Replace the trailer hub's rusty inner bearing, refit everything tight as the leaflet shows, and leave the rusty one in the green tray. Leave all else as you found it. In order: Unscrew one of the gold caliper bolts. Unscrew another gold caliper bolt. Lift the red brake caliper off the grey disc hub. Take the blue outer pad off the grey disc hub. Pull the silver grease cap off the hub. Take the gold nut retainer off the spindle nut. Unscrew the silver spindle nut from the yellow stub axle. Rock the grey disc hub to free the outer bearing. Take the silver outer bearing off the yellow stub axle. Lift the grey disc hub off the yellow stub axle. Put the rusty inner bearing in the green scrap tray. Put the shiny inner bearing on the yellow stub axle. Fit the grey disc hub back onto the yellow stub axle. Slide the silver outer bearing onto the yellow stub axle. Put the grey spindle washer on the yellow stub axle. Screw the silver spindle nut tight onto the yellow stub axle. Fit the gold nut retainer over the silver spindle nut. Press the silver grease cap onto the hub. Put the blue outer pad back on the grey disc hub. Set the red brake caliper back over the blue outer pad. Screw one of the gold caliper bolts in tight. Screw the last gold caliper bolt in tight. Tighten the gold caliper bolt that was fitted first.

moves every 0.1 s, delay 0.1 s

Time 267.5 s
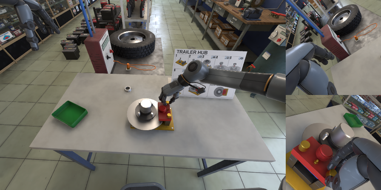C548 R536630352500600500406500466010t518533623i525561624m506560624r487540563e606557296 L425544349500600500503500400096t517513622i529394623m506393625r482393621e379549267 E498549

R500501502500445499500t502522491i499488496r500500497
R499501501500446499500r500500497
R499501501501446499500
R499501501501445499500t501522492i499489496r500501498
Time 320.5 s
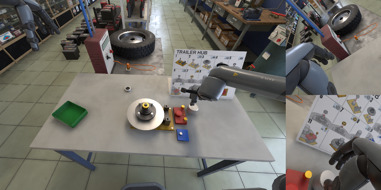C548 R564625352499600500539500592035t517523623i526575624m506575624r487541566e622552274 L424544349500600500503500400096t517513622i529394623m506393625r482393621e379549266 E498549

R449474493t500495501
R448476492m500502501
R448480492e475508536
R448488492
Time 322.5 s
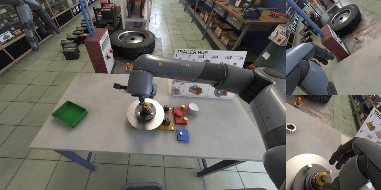C548 R505614343499600500539501592042t517518624i526576624m506576625r487541567e585561310 L424544349500600500503500400096t517513622i529394623m506393625r482393621e379549266 E498549

hold
R500512500
R500525500
R501526500
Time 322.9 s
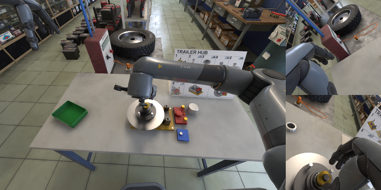C548 R505619343500600500539500592042t517518624i526576624m506576625r487541567e585563310 L424544349500600500503500400096t517513622i529394623m506393625r482393621e379549267 E498549

R501521500
R500511500
hold
hold
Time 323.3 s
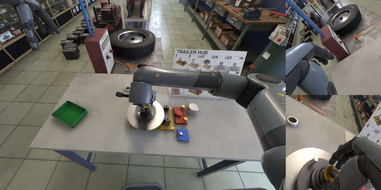C548 R505625343500600500539500592042t517518624i526576624m506576625r487541567e585566309 L424544349500600500503500400096t517513622i529394623m506393625r482393621e379549266 E498549

R500500500t500504500i500498500m500497500
Rt500506500i500496500m500495500
Rt500506500i500496500m500495500
Rt500505500i500496500m500495500
Rt500504500i500496500m500495500
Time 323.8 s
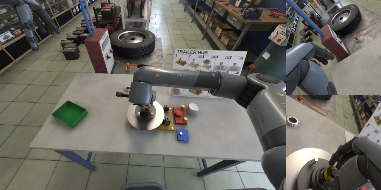C548 R505625343500600500539500592031t517523624i526572624m506571625r487541567e585566309 L424544349500600500503500400096t517513622i529394623m506393625r482393621e379549266 E498549

Rt500499500i500496500m500499500
Ri500496501
Rt500503499i500501500m500498499
Rt500507499i500499499m500496499r500500498
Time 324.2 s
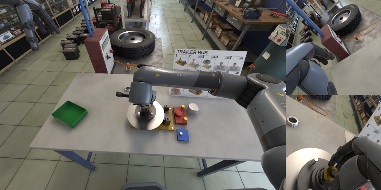C548 R505625343500600500539500592030t517523624i525568625m506570625r487541567e585566309 L424544349500600500503500400096t517513622i529394623m506393625r482393621e379549266 E498549

Rt500506499m500497499r500500497
Rr500500497
Rt500504499m500497499r500500497
hold
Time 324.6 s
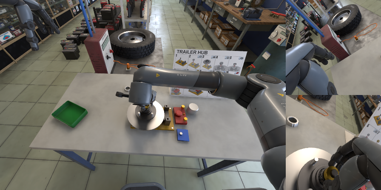C548 R505625343500600500539500592028t517525624i526569624m506570625r487541563e585566309 L424544349500600500503500400096t517513622i529394623m506393625r482393621e379549266 E498549

Rr500500498
hold
R500498500
R500492500
R501485500
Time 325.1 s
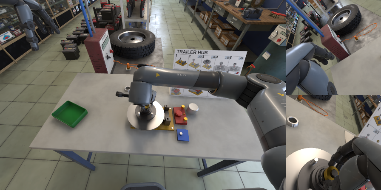C548 R505623343499600500539500592028t517525623i526569624m506569625r487541561e585565309 L424544349500600500503500400096t517513622i529394623m506393625r482393621e379549266 E498549

R502480499m500496499r500501499
R506479499t500505499e507493498
R524483496e523493489
R543489493
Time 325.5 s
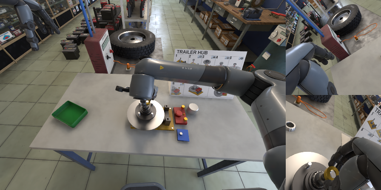C548 R510615342499600500539500592028t517525623i526569624m506569625r487542560e590562307 L425545349501600500503500400096t517513622i529394623m506393625r482393621e379549266 E498549

R556494490i500498500
R562499489r500500499
R562504489500500499500
R559509489
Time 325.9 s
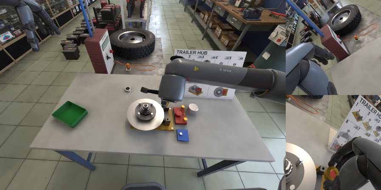C548 R535615338499600500539500592028t517525623i526569624m506569625r487542560e612555290 L424544349500600500503500400096t517513622i529394623m506393625r482393621e378549266 E498549

R556518490
R555525490
R555527490499500500500
R553529491
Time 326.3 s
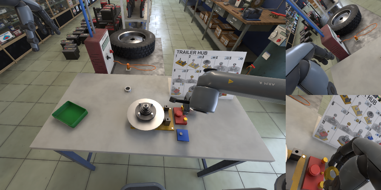C548 R560625334499600500539500592028t517525623i526569624m506569625r487542560e624546268 L424545349501600500503500400096t517513622i529394623m506393625r482393621e379549266 E498549

R543535493
R532543495
R517547498
R505545500
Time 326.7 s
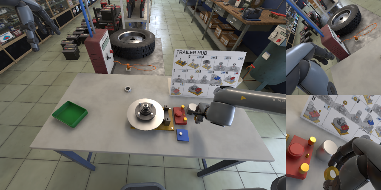C548 R575643332499600499539501592028t517525623i526569624m506569625r487542560e626547262 L424545349500600500503500400096t517513622i529394623m506393625r482393621e379549266 E498549

R500534500
R499521499
R499509499
hold
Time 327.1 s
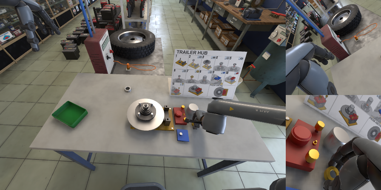C548 R575654332500600500539501592028t517525623i526569624m506569625r487542560e626554265 L424545349500600500503500400096t517513622i529394623m506393625r482393621e379549266 E498549

hold
hold
R500499501t501504499m500497499
Rt500501500i500499500m500499500
R500498500t500499500i500501500m500501500
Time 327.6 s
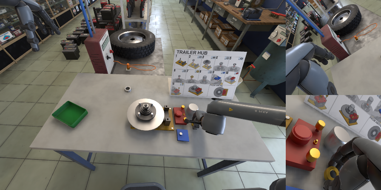C548 R575654332500600500539500592028t517524623i526569624m506569625r487542560e626554265 L424545349500600500503500400096t517513622i529394623m506393625r482393621e379549266 E498549

Rt500499500i500502500m500502500
R500498500t500498500i500502500m500502500
R500497500t500498500i500503500m500503500
R500496500t500495500i500505500m500505500r500500501
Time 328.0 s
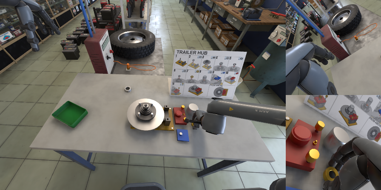C548 R575653332500600500539500592032t517522623i526571625m506571625r487542560e626553265 L424545349500600500503500400096t517513622i529394623m506393625r482393621e379549266 E498549

R500495500r500499504
R500495500r500499505
R500495500i500501500r500499505
hold
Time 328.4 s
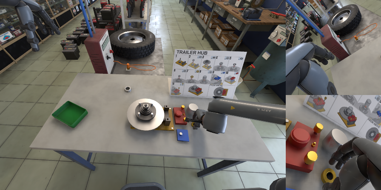C548 R575651332500600500539500592041t517518623i526575625m506576625r487541564e626552264 L424545349500600500503500400096t517513622i529394623m506393625r482393621e379549266 E498549

Rr500500502
hold
R500499500
R500496500t500503500i500497500m500497500
R500481500t500504500i500498500m500498500
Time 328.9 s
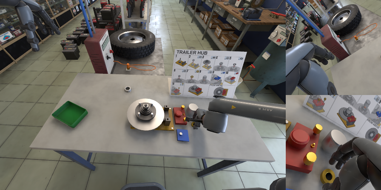C548 R575650332500600500539500592041t517518623i526575625m506576625r487540566e626552264 L424545349500600500503500400096t517513622i529394623m506393625r482393621e379549266 E498549

R499464500500501500500t500502500m500498500
R495457500500509500500t500503500i500499500m500498500
R489459502500520500500t500499500m500499500
R480469504500534500500t500499500
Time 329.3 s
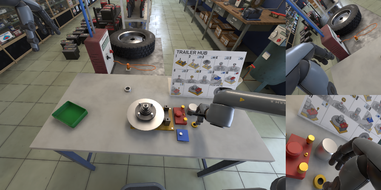C548 R573635332499600500548500588035t517522624i526573625m506573625r487541566e626545263 L424545349500600500503500400096t517513622i529394623m506393625r482393621e379549266 E498549

R473479506499546500500t500499500e479536555
R470484507499552500500e469539563
R468484506499553500500e459528562
R467484505499553499500e455505558
